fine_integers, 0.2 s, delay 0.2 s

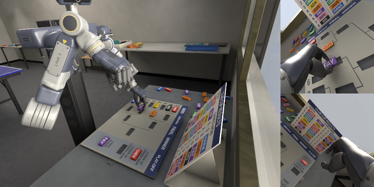R 400 -351 334, 0 0 -100, 100 -1 0, 17, tips 15 24 124, 15 69 125, 7 43 74, -10 40 66, -22 39 60. L 358 23 31, 0 1 -100, -98 21 0, 11, tips 15 -29 124, 16 -65 125, 6 -45 63, -10 -43 56, -22 -41 51. Base. Camera 595 -801 546, -25 86 -44, 97 24 -7
40011,-35122,33427,-22260,-22112,-22,1735,1517,2401,12447,1512,6929,12491,667,4344,7387,-985,4023,6579,-2154,3934,5952,35833,2323,3146,-19684,24446,103,1067,1541,-2943,12410,1604,-6522,12496,648,-4499,6286,-1038,-4253,5575,-2194,-4139,5065,0,0,0

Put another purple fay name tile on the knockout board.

40005,-35113,33435,-22260,-22115,-16,1727,1542,2457,12398,1573,6850,12492,663,4355,7410,-989,4040,6581,-2138,3955,5921,35849,1179,2161,-19090,24980,-8,0,1642,-4226,12030,1761,-5245,12106,648,-4501,6277,-1061,-4275,5558,-2118,-4055,5135,0,-4,1
